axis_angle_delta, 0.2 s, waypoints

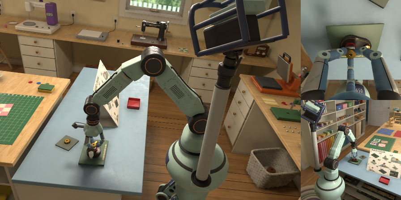R 476 142 83, 0 -1 -100, -28 -96 1, 22, tips 0 -19 146, 16 9 146, -17 9 146. Base. Camera 76 924 958, 15 -82 -55, -96 -25 12

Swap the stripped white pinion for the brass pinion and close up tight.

position: 0.0 0.1 0.1; rotation: 0.00 0.00 1.00 28.7; gripper: 0.7; thumb: 0.0 1.1 -0.5; index: -1.6 -0.9 -0.8; middle: 1.7 -0.8 -0.8
base: 0.0 0.0 0.0
